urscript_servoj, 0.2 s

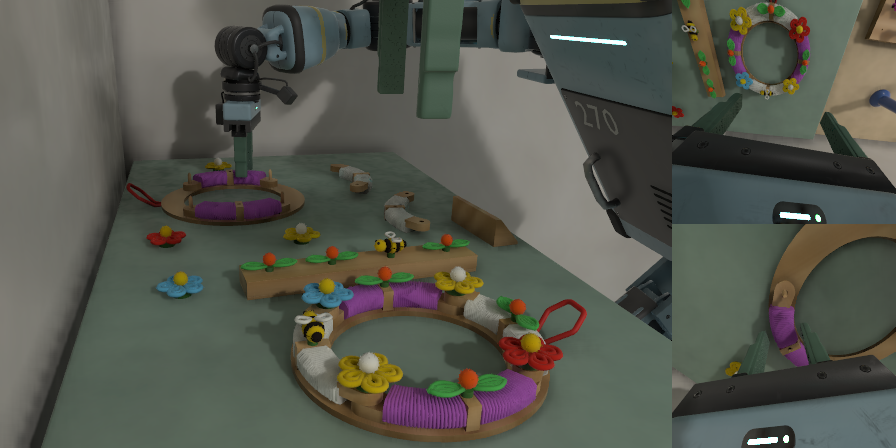R joints 121 52 -96 81 -90 82 -141, 589 -375 37, 1 0 -100, 17 99 0, 45. L joints 152 55 -97 109 112 -100 55, 462 276 255, 0 0 -100, 0 100 0, 110. Torso joints 322. Base. Camera 574 700 305, -14 -93 -33, -99 14 2
servoj([2.1135, 0.9051, -1.6790, 1.4106, -1.5732, 1.4363, -2.4662]) # right
rq_move(151) # right
servoj([2.6578, 0.9591, -1.7014, 1.9081, 1.9490, -1.7490, 0.9650]) # left
rq_move(0) # left
set_torso([0.322])
set_base([0.000, 0.000, 0.0000])

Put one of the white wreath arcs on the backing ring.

servoj([2.1569, 0.9580, -1.6611, 1.5035, -1.5627, 1.4919, -2.3312]) # right
servoj([2.6584, 0.9594, -1.7012, 1.9094, 1.9493, -1.7491, 0.9660]) # left
